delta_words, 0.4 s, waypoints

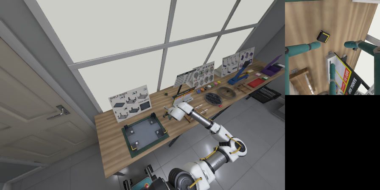R 263 828 514, 7 80 60, 12 -60 79, 66, tips 0 -40 199, 34 19 199, -34 20 199. Base. Camera 966, 0 75 66, 100 0 0

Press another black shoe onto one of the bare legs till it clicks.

R right 7 down 81 away 6 tipaway 4 cw 3t500501500i500500500m500500500 B500500500
